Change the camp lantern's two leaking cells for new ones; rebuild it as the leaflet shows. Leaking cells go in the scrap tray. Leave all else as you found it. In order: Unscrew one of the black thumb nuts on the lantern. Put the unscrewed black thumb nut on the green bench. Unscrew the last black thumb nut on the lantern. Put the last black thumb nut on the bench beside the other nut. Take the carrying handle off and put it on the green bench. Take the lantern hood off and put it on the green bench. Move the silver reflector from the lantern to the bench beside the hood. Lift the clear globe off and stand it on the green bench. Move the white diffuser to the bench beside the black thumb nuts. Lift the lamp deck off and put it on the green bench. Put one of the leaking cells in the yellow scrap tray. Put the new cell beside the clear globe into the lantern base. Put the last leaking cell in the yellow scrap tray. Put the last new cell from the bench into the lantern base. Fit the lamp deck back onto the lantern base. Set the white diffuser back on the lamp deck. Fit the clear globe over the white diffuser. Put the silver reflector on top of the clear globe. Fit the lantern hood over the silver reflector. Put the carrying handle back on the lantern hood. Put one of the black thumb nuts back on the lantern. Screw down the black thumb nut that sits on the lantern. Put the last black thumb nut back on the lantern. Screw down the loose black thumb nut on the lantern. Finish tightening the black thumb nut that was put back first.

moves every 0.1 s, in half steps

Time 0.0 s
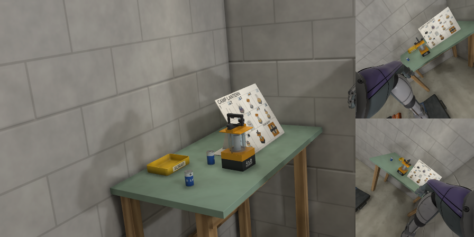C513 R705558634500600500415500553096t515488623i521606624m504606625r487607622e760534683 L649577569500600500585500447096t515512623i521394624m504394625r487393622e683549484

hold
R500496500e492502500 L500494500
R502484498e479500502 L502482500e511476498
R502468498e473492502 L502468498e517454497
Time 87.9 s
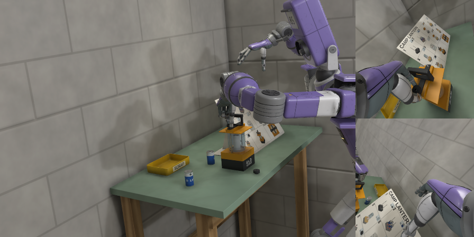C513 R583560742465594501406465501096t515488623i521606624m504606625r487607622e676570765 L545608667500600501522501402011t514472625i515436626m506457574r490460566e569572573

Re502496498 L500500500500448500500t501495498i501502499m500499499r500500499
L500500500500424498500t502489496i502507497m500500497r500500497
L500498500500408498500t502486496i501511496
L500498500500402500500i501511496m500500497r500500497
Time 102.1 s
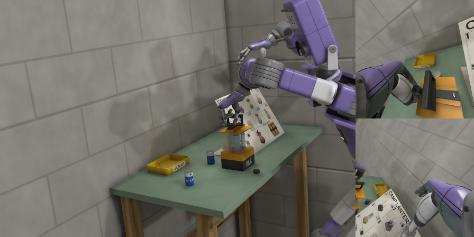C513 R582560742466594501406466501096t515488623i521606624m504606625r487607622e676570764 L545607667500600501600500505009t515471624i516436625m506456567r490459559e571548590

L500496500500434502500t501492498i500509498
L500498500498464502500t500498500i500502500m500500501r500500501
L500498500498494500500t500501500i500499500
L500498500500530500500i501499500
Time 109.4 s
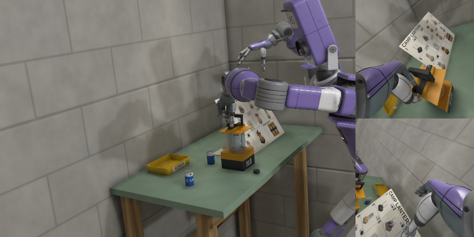C513 R582560742465594501406465501096t515488623i521606624m504606625r487607622e676570764 L545607667500600500532500405011t514473625i515436626m507456574r490460566e571561572

L500500500500422500500t502488496i501509496m500500497r500500497
L500498500500414500500i501511497m500500497r500500497
L500496500500404500500t502487497i501512497m500500497r500500497e508442549
L500496502500400500500i502512497m500500497r500500497
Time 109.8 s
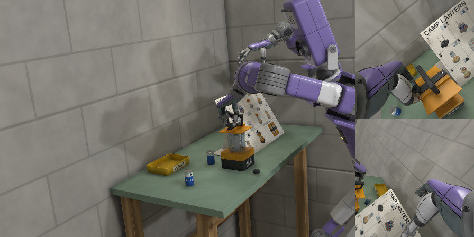C513 R582560742466594501406466501096t515488623i521606624m504606625r487607622e676570764 L545607667501600500582500443010t514471624i515436625m507456570r490460562e573550578

L500496500500396502500m500500497r500500497e505454585
L500496500500398502500m500500497r500500497
L500496500500414502500
L500496500498430500500t502491498i501509498e506484569
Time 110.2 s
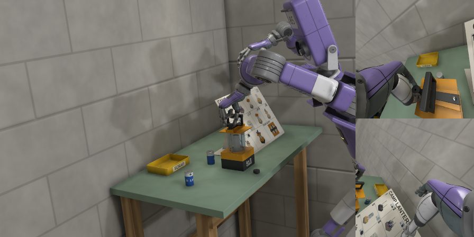C513 R583560742466594501406466501096t515488623i521606624m504606625r487607622e676570764 L545607667500600501599500511010t514471624i516436625m507456567r490460558e574543595

L500496500498460500500t501497499i500503499m500500501r500500501
L500496500498492500500t500501500i500499500
L500498500500528500500t500501500i500498500
L500500500500558500500t500501500i500498500
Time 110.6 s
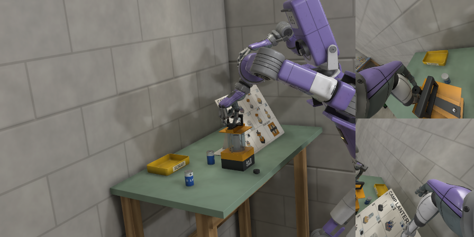C513 R583560742465594500406465501096t515488623i521606624m504606625r487607622e676570764 L545607667500600500598500520013t514473624i516434625m507456567r490460559e574542598

L500502498500582500500t500502500i500498500e496518423
L502502500500596500500t500503500i500497500
L502502500500602500500t500503500i500498500e498538414
L500500500500602500500m500500501r500500501
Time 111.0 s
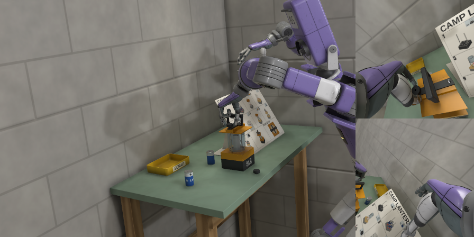C513 R583560742465594500406465501096t515488623i521606624m504606625r487607622e676570764 L545607667500600500589500455017t514476624i516431625m507456567r490460559e573548581

L500500500500600500500t501501500i500499500m500500504r500500504
L500502500502594498500t501501500m499500505r500500505
L500502500502580498500m499500504r500500504
L500500500502572500500t500498500i499501500m500500503r500500503e489544496
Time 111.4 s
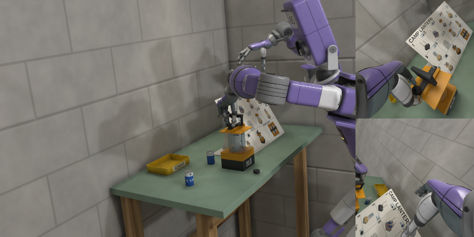C513 R583560742465594500406465501096t515488623i521606624m504606625r487607622e676570764 L545607667500600500540500408019t515477624i516430625m506456572r490460564e571559572

L500500500500546500500t500492500i499507500m500500502
L500500502500518500500t500488500i500511500
L500502500500482498500t500499500i500503500
L500500500500452498500t501496498i501502498m500500499r500500499
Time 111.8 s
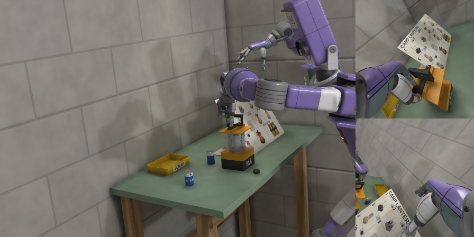C513 R582560742465594501406465501096t515488623i521606624m504606625r487607622e676570764 L545607667500600500526500403012t514473625i515436626m506456574r490460566e571562572

L500500500500430500500t502490497i502508497m500500497r500500497
L500498500500416500500t502487496i501511496e516434520
L500498500500408500500m500500497r500500497
L500496502500402500500t502487497i501512497m500500497r500500497
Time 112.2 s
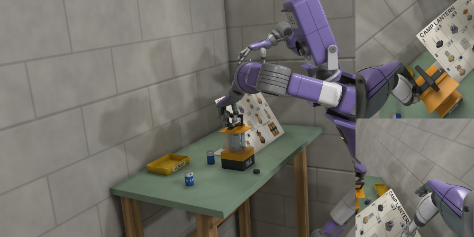C513 R583560742465594501406465501096t515488623i521606624m504606625r487607622e676570764 L545607667501600500575500434010t514471624i515436625m506456571r490460563e574550576

L500496502500396502500m500500497
L500496500500396502500m500500497r500500497
L500496500500406502500i502512496m500500497e495490583
L500498500500418500500m500500497r500499497
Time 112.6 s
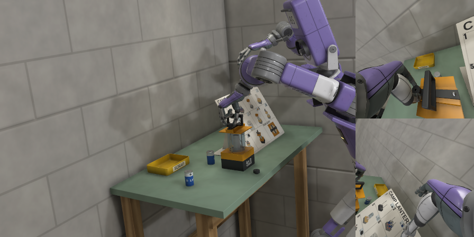C513 R583560742466594501406466501096t515488623i521606624m504606625r487607622e676569764 L545607667500600501600500502010t514471624i515436625m507456567r490460559e573544593

L500498500500442500500t501493498i501506498m500500499r500500499
L502498500498472500500t500499500i500499500m500500502r500500502
L502498500498492500500t500501500m500500502
Lt501502500i500499500
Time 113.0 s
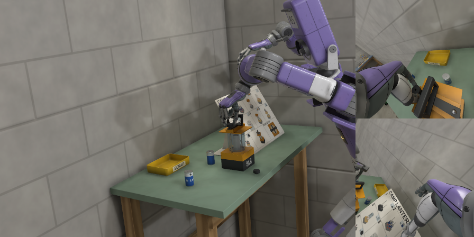C513 R583560742466594501406465501096t515488623i521606624m504606625r487607622e676569764 L545607667500600501596500529012t514473624i515434625m507456567r490459560e573544600

Lt501502500i500499500
Lt501502500i500498500
L500500500t500503500i500496500
Lm500500501r500500501
L500500500500510500500t500502500m500500502r500501503
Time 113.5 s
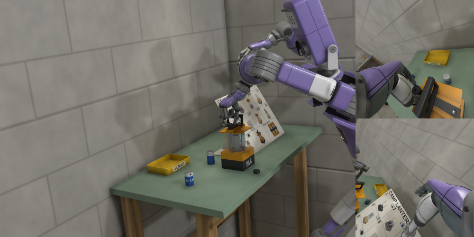C513 R583560742465594500406465501096t515488623i521606624m504606625r487607622e676569764 L545607667500600500596500529017t514476624i515431625m507456568r490459560e573544600

L500500500500536500500m500500505r500501504
L500502500500562500500m500500505r500500504e498508440
L500502500500584500500m500501503
L500500500500598500500m500500502
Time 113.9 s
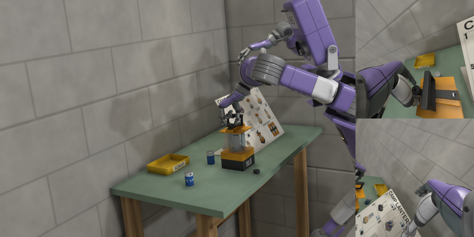C513 R583560742465594500406465501096t515488623i521606624m504606625r487607622e676570764 L545607667500600500599500487019t514477624i515429625m507457573r490460565e573546589

L500500500500602500500r500500501e500538414
L500500498500600500500
L500500500502598500500
L498500500502594498500
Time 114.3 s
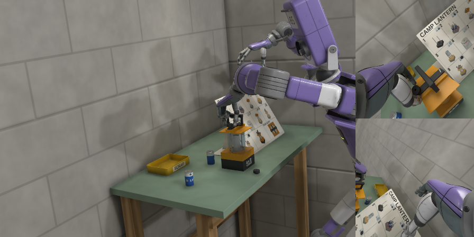C513 R583560742465594500406465501096t515488623i521606624m504606625r487607622e676570764 L545607667499600499564500423019t514477624i515429625m507456574r490460566e572556574

L498500500502582498500
L500500502502566500500t501497500i500502500e490538500
L500500502500538500500t501491500i500508500
L500500500500510500500t500488500i500511500
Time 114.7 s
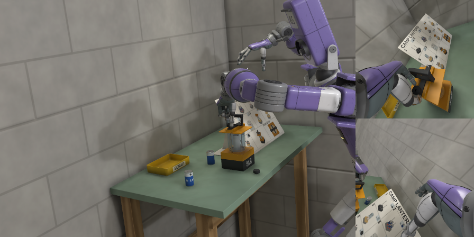C513 R582560742465594500406465501096t515488623i521606624m504606625r487607622e676569764 L545607667499600500521500402015t515474624i515432625m507456574r490460566e570564573

L500502500500472498500t500499500i500504500
L500500500500442498500t500497499i500501499m500500499r500500499
L500500500500424500500t502491497i501506497m500500497r500500497
L500500500500414500500t503487496i502510496e513438523
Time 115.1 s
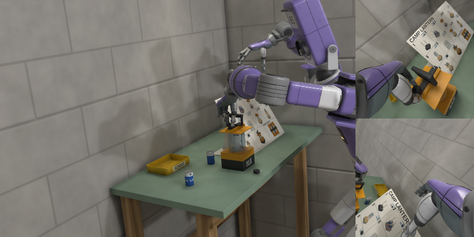C513 R583560742465594501406465501096t515488623i521606624m504606625r487607622e676570764 L545607667500600500554500416011t514472624i515436625m507456573r490460565e572557573

L500498500500408500500m500500497r500500497
L500496502500400500500t502486497i501513497m500500497r500500497
L500496502500396502500t502487497m500500497r500500497
L500496502500398502500m500500497r500500497e503462591
